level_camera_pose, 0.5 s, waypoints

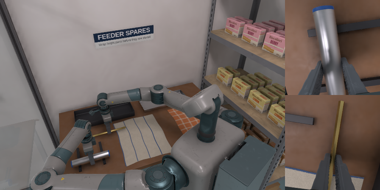R -270 994 1033, 1 100 0, -34 0 94, 12. L -340 998 806, 1 100 0, -33 0 95, 40. Base. Camera 1024, -3 57 82, 100 4 0
R432749508501600500466500594012 L415749452501600500467500595040 B500500500

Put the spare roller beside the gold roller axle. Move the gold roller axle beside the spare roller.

R453741515500600500467500594000 L419739463500600500467500595030
